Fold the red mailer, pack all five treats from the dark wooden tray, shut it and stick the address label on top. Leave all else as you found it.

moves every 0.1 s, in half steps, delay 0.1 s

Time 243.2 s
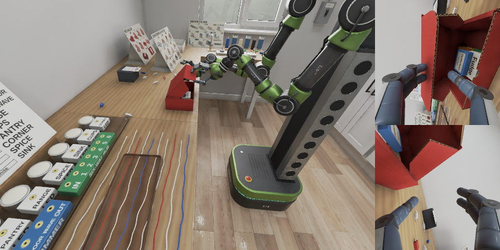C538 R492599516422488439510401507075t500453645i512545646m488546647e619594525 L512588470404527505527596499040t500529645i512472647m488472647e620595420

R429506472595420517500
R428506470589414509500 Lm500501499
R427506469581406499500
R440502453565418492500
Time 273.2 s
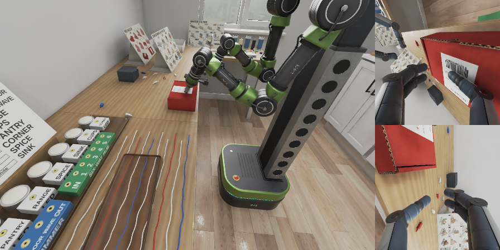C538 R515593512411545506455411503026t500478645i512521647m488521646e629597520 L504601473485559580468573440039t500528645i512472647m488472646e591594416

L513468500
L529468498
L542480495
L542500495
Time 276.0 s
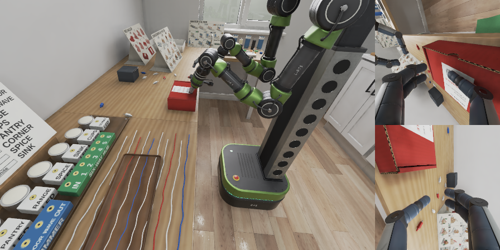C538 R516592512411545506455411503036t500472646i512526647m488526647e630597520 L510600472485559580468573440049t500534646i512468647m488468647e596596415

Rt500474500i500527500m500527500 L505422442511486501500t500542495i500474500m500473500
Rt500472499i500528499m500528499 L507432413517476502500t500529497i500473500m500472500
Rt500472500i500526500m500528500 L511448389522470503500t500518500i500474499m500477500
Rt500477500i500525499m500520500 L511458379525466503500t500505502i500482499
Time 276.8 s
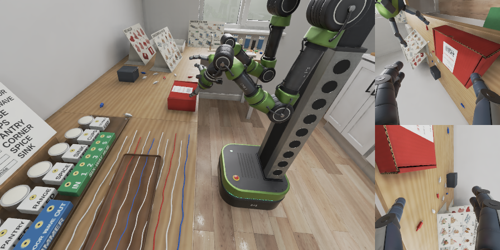C538 R516592512411545506455411503126t500426646i512574646m488573647e630597520 L511583442461540583482585450126t500575645i512426646m488426646e605597408

Rt500499500 L508478420517476502500
hold
hold
hold
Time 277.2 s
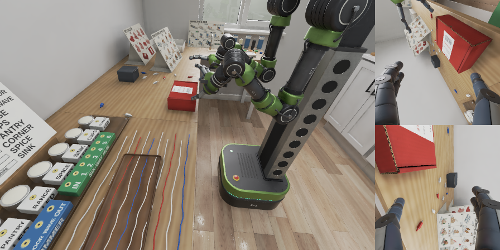C538 R516592512411545506455411503126t500425645i512574647m488574647e630597520 L512580432452534581487588455126t500575645i512426646m488426646e609598407

L502498499
hold
R503494510500500503500
R506478536502500512500
R509464562502500522500
R512452585502502529500
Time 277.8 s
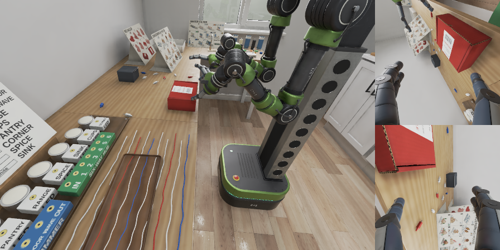C538 R516591515410543506457410503126t500425645i512574647m488574647e632597519 L512580432452534581487588455126t500575645i512426646m488426646e609598407

R512452585502502529500
R510464564502502522500
hold
hold
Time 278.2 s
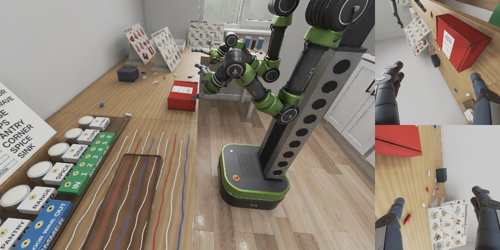C538 R517585526405531507469405503126t500425645i512574647m488574647e637597518 L512580432452534581487588455126t500575645i512426646m488426646e609598407

hold
hold
hold
hold
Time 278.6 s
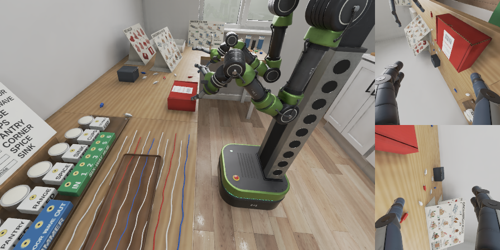C538 R517584527405529507471404503126t500425645i512574647m488574647e638596517 L512580432452534581487588455126t500575645i512426646m488426646e609598407

hold
hold
hold
hold
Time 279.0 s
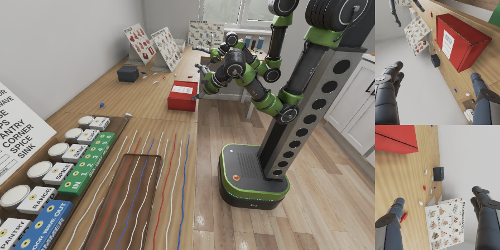C538 R517584527405529507471404503126t500425645i512574647m488574647e638596517 L512580432452534581487588455126t500575645i512426646m488426646e609598407

hold
hold
hold
hold
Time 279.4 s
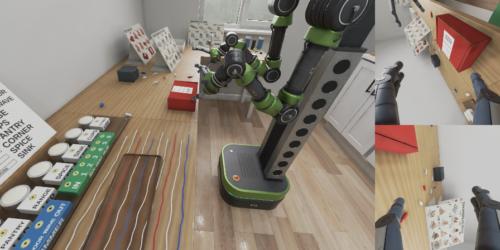C538 R517584527405529507471404503126t500425645i512574647m488574647e638596517 L512580432452534581487588455126t500575645i512426646m488426646e609598407

done
